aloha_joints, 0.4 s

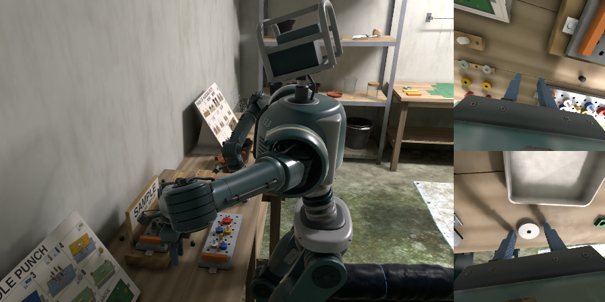R joints 71 63 -111 132 69 -75 64, 230 -239 17, -22 -4 -98, 17 -99 1, 56. L joints 102 58 -125 124 -99 66 -114, 357 242 86, 0 1 -100, 0 -100 -1, 33. Torso joints 418. Base. Camera 50 1036 781, 17 -90 -40, -98 -18 -2
[1.779, 1.008, -2.178, 2.164, -1.730, 1.159, -1.986, 0.30, 1.238, 1.100, -1.929, 2.307, 1.199, -1.313, 1.111, 0.51, 0.418, 0.000, 0.000, 0.000]

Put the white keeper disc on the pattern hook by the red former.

[1.779, 1.008, -2.178, 2.164, -1.730, 1.159, -1.986, 0.30, 1.231, 1.097, -1.930, 2.301, 1.194, -1.307, 1.114, 0.51, 0.418, 0.000, 0.000, 0.000]
